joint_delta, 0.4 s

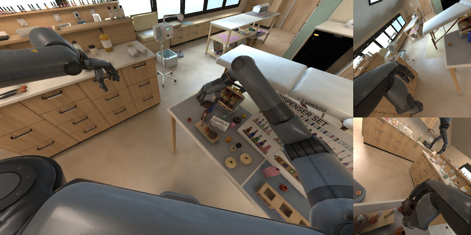R joints 48 35 -30 91 86 -89 -48, 581 -71 1080, -1 0 -100, -10 99 0, 47, tips 17 14 123, 26 77 125, 6 77 124, -15 71 121. L joints 71 116 -75 128 86 -44 32, 521 393 1187, 0 0 -100, -100 8 0, 62, tips 16 -7 124, 27 -86 125, 6 -86 124, -16 -86 121. Torso joints 777. Base. Camera 125 15 1523, 60 10 -80, 17 -99 0

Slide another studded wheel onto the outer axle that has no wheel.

R499491495487496508485485t501513499i499492499m500495499r500500500 L500500499498502501497501t500500500i500500500m500499500r500500500 B500500500
